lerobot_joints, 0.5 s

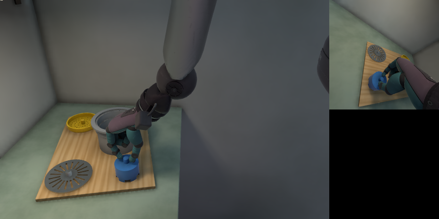R joints -23 62 -10 110 9 -27 12, 531 106 888, 2 0 -100, 100 0 2, 8, tips 15 30 124, 15 63 125, 6 43 74, -10 41 66, -21 39 59. Torso joints 854. Base. Camera 308 493 1262, 27 -83 -49, -95 -31 0
{"j1.pos": -23.0, "j2.pos": 61.7, "j3.pos": -9.6, "j4.pos": 109.6, "j5.pos": 9.1, "j6.pos": -27.2, "j7.pos": 11.5, "grip.pos": 8, "thumb_x.pos": 15.1, "thumb_y.pos": 30.4, "thumb_z.pos": 123.9, "index_x.pos": 15.4, "index_y.pos": 62.8, "index_z.pos": 125.1, "middle_x.pos": 6.0, "middle_y.pos": 43.4, "middle_z.pos": 73.6, "ring_x.pos": -9.9, "ring_y.pos": 40.5, "ring_z.pos": 65.9, "little_x.pos": -20.9, "little_y.pos": 39.5, "little_z.pos": 59.2, "t1.pos": 854.3, "forward.pos": 0.0, "left.pos": 0.0, "turn_left.pos": 0.0}

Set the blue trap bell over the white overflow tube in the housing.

{"j1.pos": -23.0, "j2.pos": 62.4, "j3.pos": -9.6, "j4.pos": 109.2, "j5.pos": 9.2, "j6.pos": -27.5, "j7.pos": 11.6, "grip.pos": 0, "thumb_x.pos": 15.1, "thumb_y.pos": 35.2, "thumb_z.pos": 124.1, "index_x.pos": 16.5, "index_y.pos": 56.0, "index_z.pos": 125.6, "middle_x.pos": 6.3, "middle_y.pos": 43.9, "middle_z.pos": 74.0, "ring_x.pos": -9.9, "ring_y.pos": 40.5, "ring_z.pos": 66.0, "little_x.pos": -20.7, "little_y.pos": 39.5, "little_z.pos": 59.2, "t1.pos": 854.3, "forward.pos": 0.0, "left.pos": 0.0, "turn_left.pos": 0.0}
